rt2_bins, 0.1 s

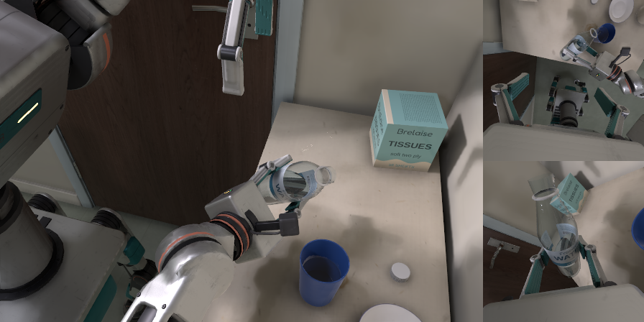R 641 140 114, 30 90 -31, 63 -43 -65, 60. L 561 159 327, 0 0 -100, 0 -100 0, 144. Camera 690 -308 629, -21 66 -72, 96 28 -1

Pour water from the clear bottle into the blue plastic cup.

0 134 136 128 120 115 130 156 128 128 128 128 128 128 0
